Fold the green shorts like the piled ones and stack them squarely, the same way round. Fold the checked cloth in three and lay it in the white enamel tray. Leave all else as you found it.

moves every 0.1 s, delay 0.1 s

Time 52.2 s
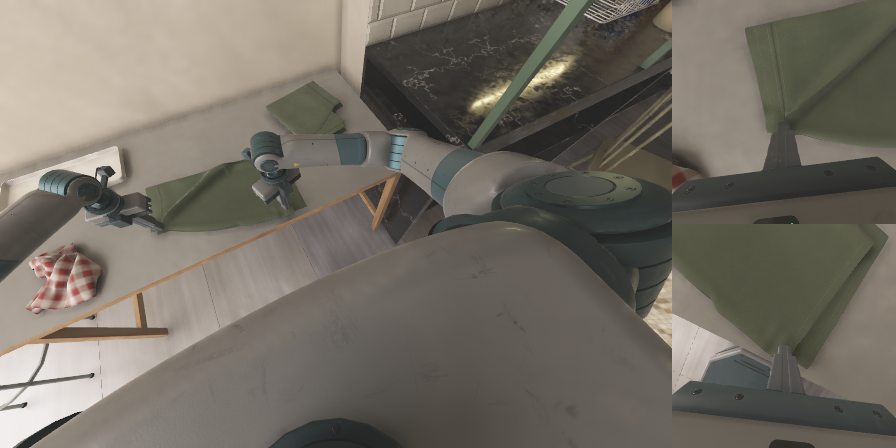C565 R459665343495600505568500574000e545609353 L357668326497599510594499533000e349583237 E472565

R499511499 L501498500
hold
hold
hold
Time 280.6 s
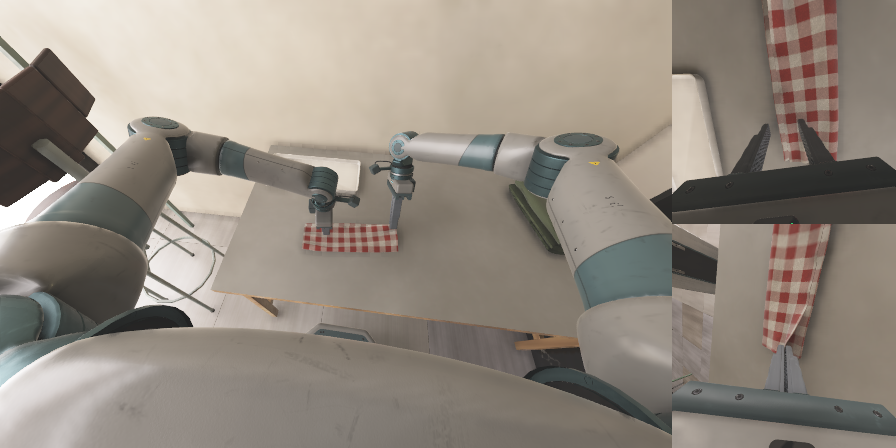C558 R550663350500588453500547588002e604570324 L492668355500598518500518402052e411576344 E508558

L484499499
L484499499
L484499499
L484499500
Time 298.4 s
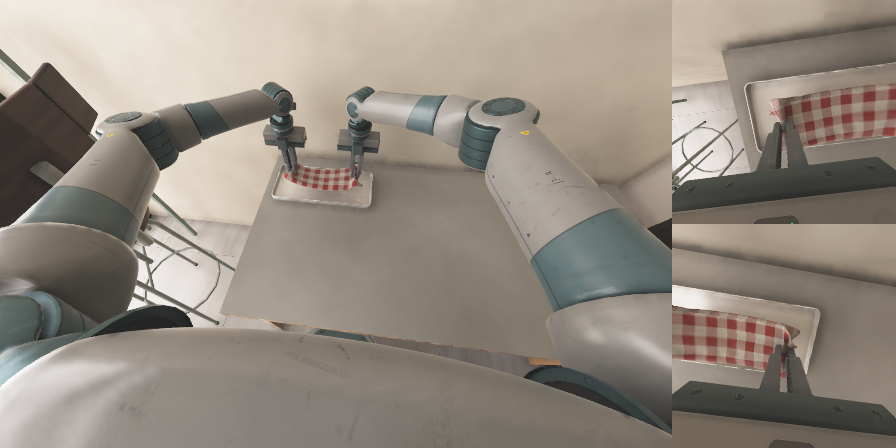C558 R519652399500600500599500489010e571561334 L460653405501600500599499489009e404572342 E508558

R501511499 L499510500
R502514500 L499513501
R502517500 L499515500501501501500
R502517499 L499516500
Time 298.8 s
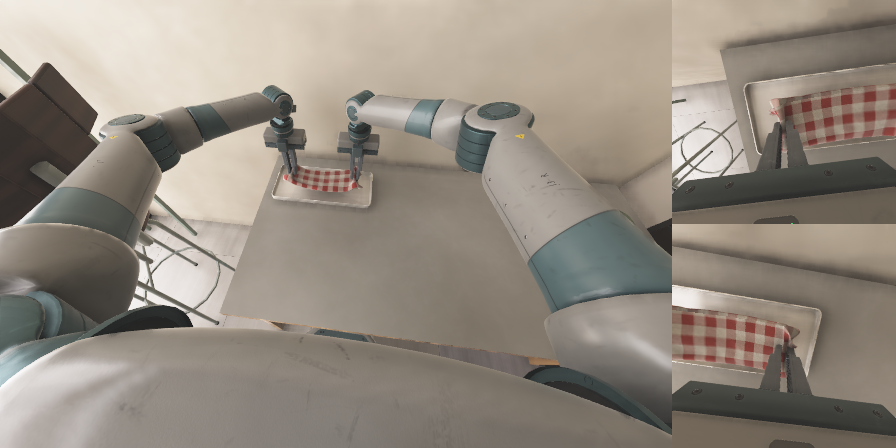C558 R519655399500600500599500489010e570563334 L460656406501600500599499489009e405573342 E508558

R502517499 L500516500
R502517498 L500516499
R501518498 L500517499500500500500
R501517499 L499517499
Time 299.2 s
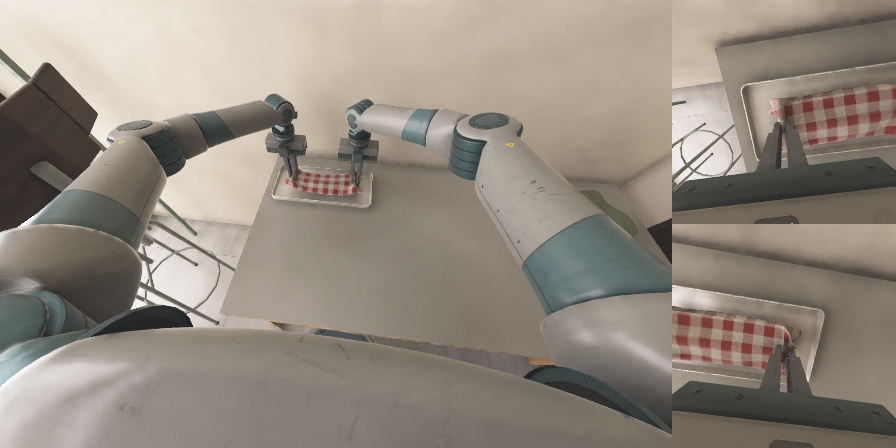C558 R519661399500600500599500489010e568568333 L460661406500600500599500488009e406576341 E508558

R501516499 L499515499
R501513498 L499512499
R502509499 L500509499
R502506498 L501506499
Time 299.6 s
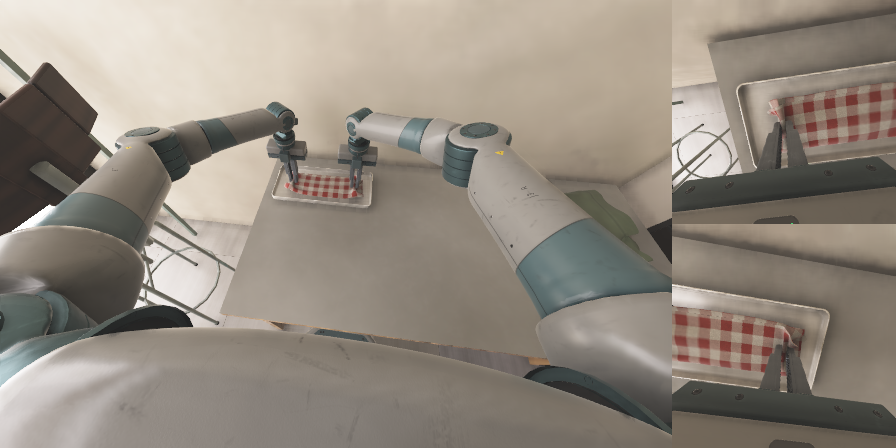C558 R519667399500600500599500489010e566572333 L459667406500600500599500488009e407579341 E508558

L501503499
R501501498
hold
hold
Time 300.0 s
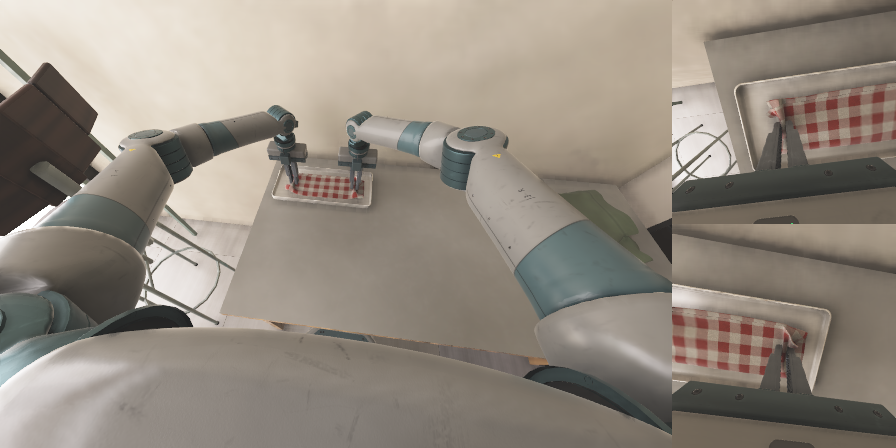C558 R519669399500600500599500489010e566573332 L459669406500600500599500488009e408580341 E508558

hold
hold
hold
L501498499
R502498498
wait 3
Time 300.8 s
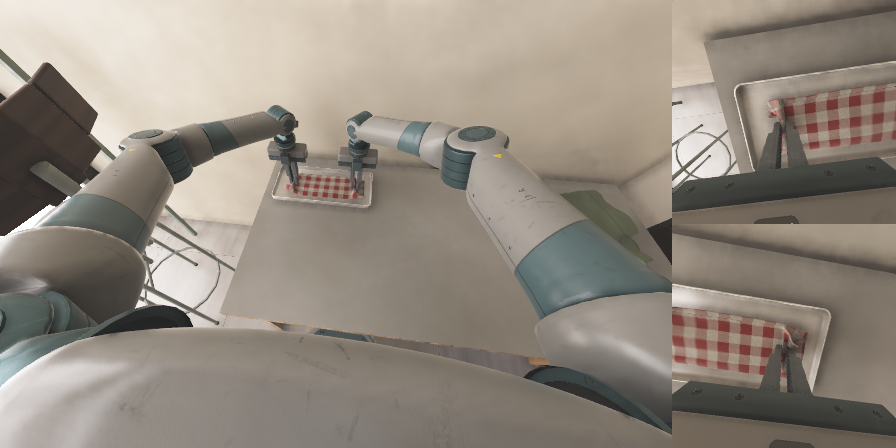C558 R520669399500600500599500489010e566573332 L459669406500600500599500488009e408580341 E508558

L501499498
hold
R501500499
R500501499 L500501499
R500503499 L500503499
R500503499 L501504499
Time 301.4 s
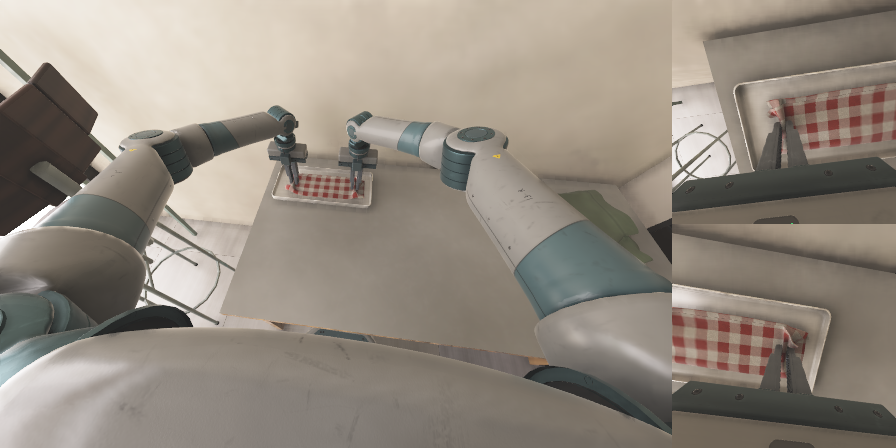C558 R520670399500600500599500489010e566573332 L459670406500600500599500488009e408581341 E508558

R501504499 L501504499
R500504499 L501504499
R500504498 L500504499
R500504498 L500505499
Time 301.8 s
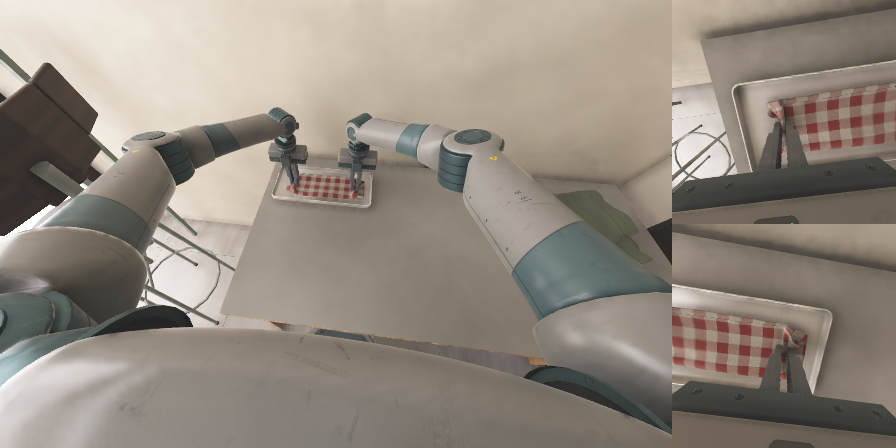C558 R520671399500600500599500489010e565574332 L459671406500600500599500488009e408581341 E508558

R501499498 L500499499
hold
hold
hold
